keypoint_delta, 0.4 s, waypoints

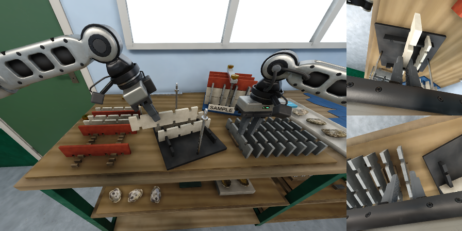R 249 271 291, -1 100 0, -100 -1 -5, 24. L -55 208 290, 38 92 11, -29 0 96, 8. Base. Head 10 36. Camera 1212, 0 58 81, 100 0 0

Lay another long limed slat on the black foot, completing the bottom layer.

R500499500501501500501501500 L581535486500500498498500514 E496500
